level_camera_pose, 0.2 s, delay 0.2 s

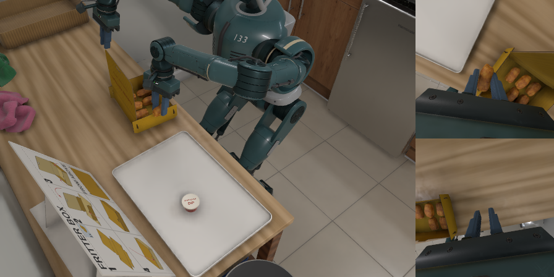R -357 797 1156, -19 98 -11, -61 -3 79, 18. L -141 845 868, -12 98 -17, -81 1 59, 26. Base. Camera 1777, 1 75 66, 100 -1 0
R411699539481598489439497579018 L465711467488598483419501559026 B500500500

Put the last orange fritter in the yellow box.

L457714488483598489446500584026
